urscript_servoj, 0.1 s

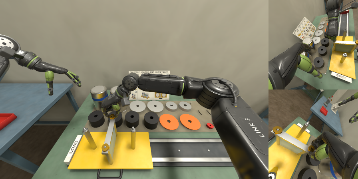R joints 99 12 -94 89 111 -53 -17, 422 120 237, -2 1 -100, 0 100 1, 12, tips 15 28 124, 15 65 125, 6 45 63, -10 43 56, -22 42 51. L joints 85 59 -46 76 108 -101 -20, 475 337 373, -19 -15 -97, -64 77 0, 96, tips 15 12 123, 21 -106 124, 4 -106 125, -13 -107 122, -28 -104 102. Torso joints 396. Base. Head 0 34. Camera 112 3 617, 82 0 -57, 0 -100 0
servoj([1.7309, 0.2174, -1.6343, 1.5565, 1.9312, -0.9180, -0.3044]) # right
rq_move(223) # right
set_thumb([0.015, 0.028, 0.124]) # right
set_index([0.015, 0.065, 0.125]) # right
set_middle([0.006, 0.045, 0.063]) # right
set_ring([-0.010, 0.043, 0.056]) # right
set_little([-0.022, 0.042, 0.051]) # right
servoj([1.4855, 1.0231, -0.8042, 1.3336, 1.8821, -1.7671, -0.3440]) # left
rq_move(0) # left
set_thumb([0.015, 0.012, 0.123]) # left
set_index([0.021, -0.106, 0.124]) # left
set_middle([0.004, -0.106, 0.125]) # left
set_ring([-0.013, -0.107, 0.122]) # left
set_little([-0.028, -0.104, 0.102]) # left
set_torso([0.396])
set_base([0.000, 0.000, 0.0000])
set_head([0.0012, 0.5999])

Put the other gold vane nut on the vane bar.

servoj([1.7199, 0.2204, -1.6400, 1.5611, 1.9203, -0.9094, -0.3050]) # right
rq_move(255) # right
set_thumb([0.016, 0.037, 0.121]) # right
set_index([0.017, 0.054, 0.122]) # right
set_ring([-0.011, 0.043, 0.056]) # right
set_little([-0.021, 0.042, 0.051]) # right
set_base([0.000, 0.000, -0.0001])
set_head([0.0029, 0.6003])
